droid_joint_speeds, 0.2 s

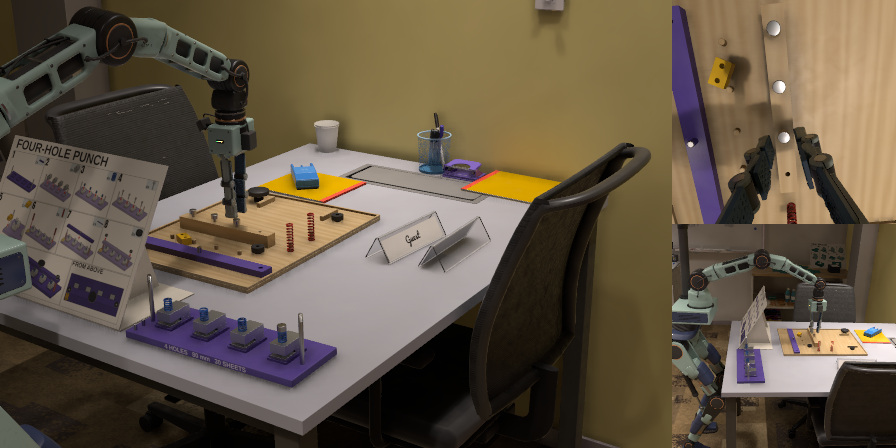R joints 0 64 7 53 -7 64 81, 695 36 84, 0 0 -100, 96 27 0, 28. Torso joints 338. Base. Camera -712 -1403 762, 72 60 -34, 63 -78 -2

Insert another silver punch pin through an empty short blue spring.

[-0.01, 0.08, -0.01, 0.01, 0.00, -0.10, 0.00, 0.80, 0.000, 0.000, 0.000, 0.00]
